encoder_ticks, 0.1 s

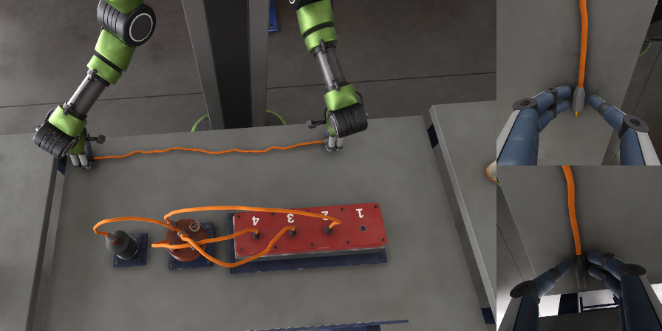R joints 43 -4 74 -28 -96 -38, 258 -463 19, 5 -9 -99, 100 1 5, 25, tips 0 -22 145, 12 21 146, -12 21 147. L joints 15 -15 85 -11 -107 -13, 253 291 21, 1 3 -100, -100 -2 -2, 26, tips 0 22 145, 12 -21 147, -12 -21 146. Torso joints 830. Base. Camera 780 28 1040, -41 0 -91, 6 100 -3
2536,2005,2892,1727,958,1616,25,0,-22,145,12,21,146,-12,21,147,2220,1878,3010,1928,827,1900,26,0,22,145,12,-21,147,-12,-21,146,830,0,0,2048

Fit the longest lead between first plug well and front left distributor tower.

2537,2009,2880,1728,966,1620,25,0,-22,145,12,20,146,-12,21,147,2217,1880,3000,1927,835,1903,26,0,22,145,12,-20,146,-12,-21,146,830,0,0,2048
